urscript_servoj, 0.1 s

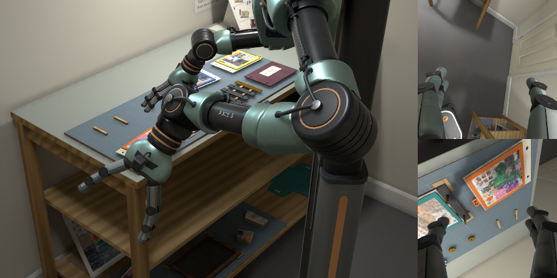R joints -32 12 117 4 -57 -25, 348 -292 109, 46 -5 -89, 76 54 36, 126, tips 0 -73 145, 12 72 147, -12 72 146. L joints -40 70 138 7 -70 -143, 379 410 282, 55 31 -77, 80 -44 40, 126, tips 0 75 145, 12 -74 147, -12 -74 147. Torso joints 930. Base. Camera 186 1311 1008, 2 -85 -53, -100 -3 1
servoj([-0.5564, 0.2144, 2.0357, 0.0698, -1.0022, -0.4279]) # right
rq_move(0) # right
set_thumb([0.000, -0.073, 0.145]) # right
set_index([0.012, 0.072, 0.147]) # right
set_middle([-0.012, 0.072, 0.146]) # right
servoj([-0.6975, 1.2260, 2.4129, 0.1254, -1.2270, -2.5032]) # left
rq_move(0) # left
set_thumb([0.000, 0.075, 0.145]) # left
set_index([0.012, -0.074, 0.147]) # left
set_middle([-0.012, -0.074, 0.147]) # left
set_torso([0.930])
set_base([0.000, 0.000, 0.0000])

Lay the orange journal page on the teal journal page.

servoj([-0.5399, 0.1277, 2.0206, 0.0018, -0.9695, -0.9273]) # right
rq_move(1) # right
set_index([0.012, 0.072, 0.146]) # right
servoj([-0.6952, 1.2200, 2.4128, 0.1250, -1.2280, -2.5096]) # left
set_base([0.000, 0.000, 0.0003])
